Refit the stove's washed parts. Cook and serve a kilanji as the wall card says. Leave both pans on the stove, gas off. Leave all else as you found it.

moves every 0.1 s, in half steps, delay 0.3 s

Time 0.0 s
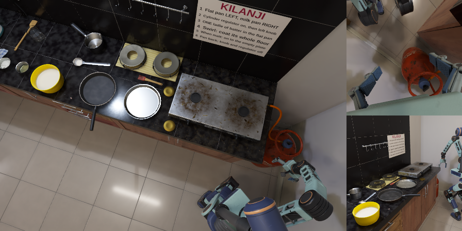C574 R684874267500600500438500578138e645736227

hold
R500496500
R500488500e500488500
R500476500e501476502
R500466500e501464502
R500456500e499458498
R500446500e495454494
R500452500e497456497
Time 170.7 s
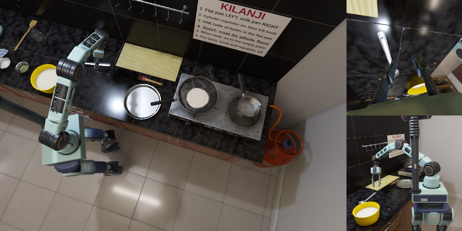C574 R372825439468594486517491402050e375720369

R609454437493480457500
R607454438493480459500
R607456438493478459500
R609454437493478457500
R606454437493480457500
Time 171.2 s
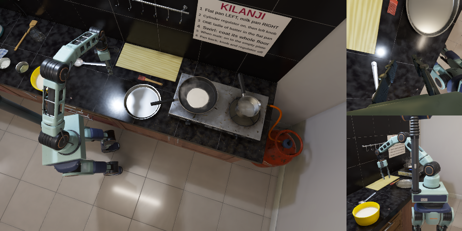C574 R400812421507597478529477407050e368706360

R607452438493480457500
R607454438493480459500e474470465
R607452438493478459500
R607452438494478458500
R607452438494480458500
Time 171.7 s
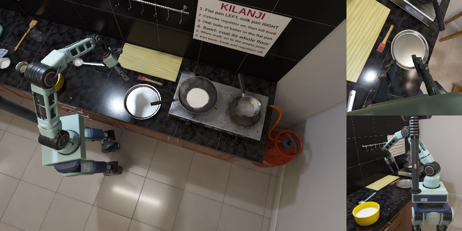C574 R429799404547586478534460415050e362696349

R605452439494480458500
R599454444493480459500
R580462455495484468500
R557474469497488477500
R533486483499494486500
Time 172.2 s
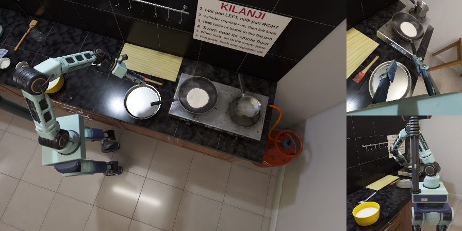C574 R457786387578561486532443424050e359690340

hold
hold
hold
B501499500
B508495500
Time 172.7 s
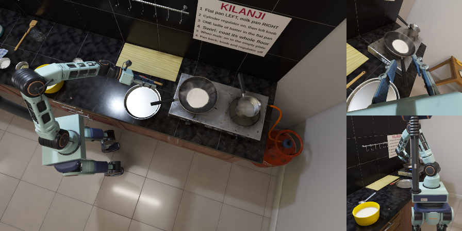C574 R467781382587549491528437428050e359690339

B520488500
B534480500
B543475500
B544473500
R500500500 B541475500
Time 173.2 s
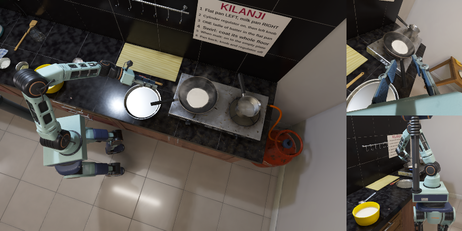C574 R473781380587549491528437428050e368690337

B532481500
B519489500
hold
hold
hold
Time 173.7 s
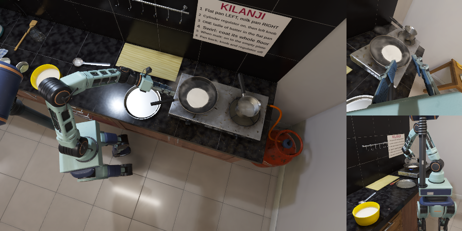C574 R497782371586549491528437428050e389690329

hold
hold
hold
R500528510
R501558520
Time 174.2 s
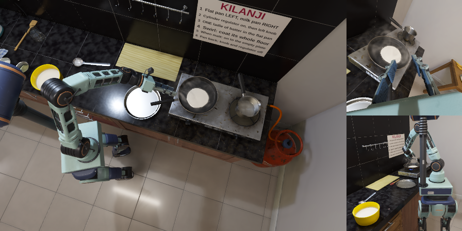C574 R497781371587549491528437428050e388690329

R503584529
R501594530
R500584526
R501558520
R500530510
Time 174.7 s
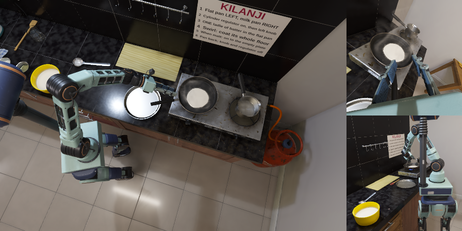C574 R497795376587549490528437428050e392699342

hold
hold
hold
R500500500
hold
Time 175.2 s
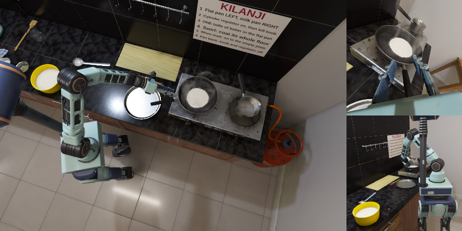C574 R497806379587549491528437428050e393704348

R499510496
R498528491500498500500
R498536488
R501534486
R503528482
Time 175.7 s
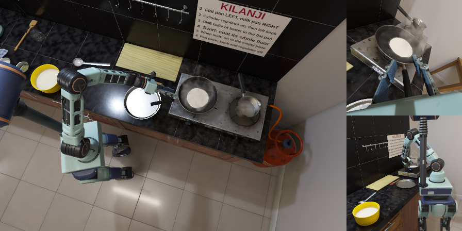C574 R497807378587549491528437428050e393705349

R506524479
R508524481
R506526482
R504518486
R502508493
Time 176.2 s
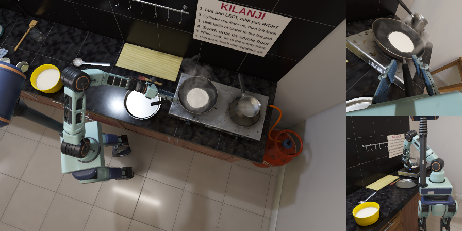C574 R498816374587549492529437428050e395709353

hold
hold
R500500500500500500466
hold
hold
